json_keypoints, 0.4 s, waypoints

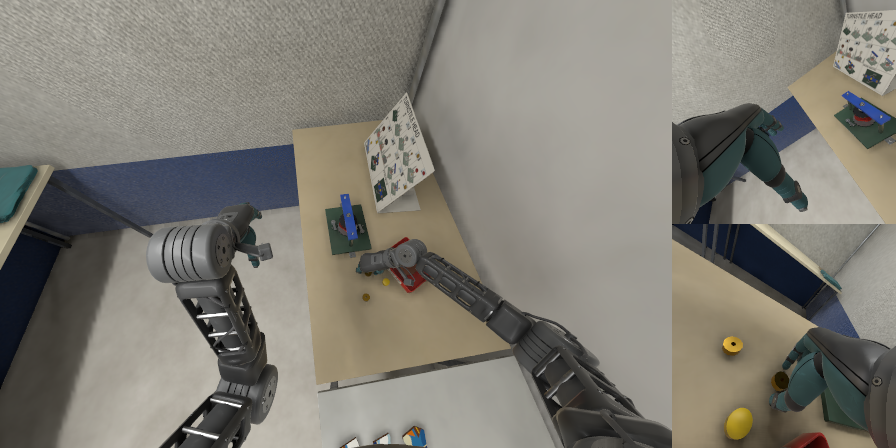R 424 -161 16, 0 0 -100, 22 98 0, 28, tips 15 17 124, 15 76 125, 6 44 74, -10 40 66. L 451 140 380, 0 0 -100, -100 0 0, 96, tips 15 12 123, 21 -106 124, 4 -106 125, -13 -107 122. Base. Head -9 63. Camera 223 -10 846, 45 -7 -89, -15 -99 0
{"right": {"points": [423.3, -160.9, 135.7, 418.4, -183.9, 15.7, 428.7, -137.4, 15.8], "thumb": [15.1, 17.1, 124.5], "index": [14.8, 75.9, 125.3], "middle": [6.3, 43.5, 74.2], "ring": [-9.8, 40.4, 66.2]}, "left": {"points": [450.8, 140.3, 499.7, 392.9, 140.3, 379.7, 508.9, 140.3, 379.7], "thumb": [15.1, 12.0, 123.1], "index": [21.1, -105.7, 124.2], "middle": [4.0, -106.2, 125.3], "ring": [-12.5, -106.9, 121.5]}, "base": [0.0, 0.0, 0.000], "head": [-0.150, 1.098]}

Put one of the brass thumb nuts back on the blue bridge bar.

{"right": {"points": [423.4, -160.7, 135.8, 418.9, -181.6, 15.7, 428.3, -139.1, 15.8], "thumb": [15.1, 22.1, 124.5], "index": [14.8, 70.9, 125.3], "middle": [6.3, 44.0, 72.7], "ring": [-9.8, 40.4, 66.3]}, "left": {"points": [450.9, 139.6, 499.5, 392.9, 139.6, 379.5, 508.9, 139.6, 379.5]}, "base": [0.5, 0.0, 0.000], "head": [-0.150, 1.097]}
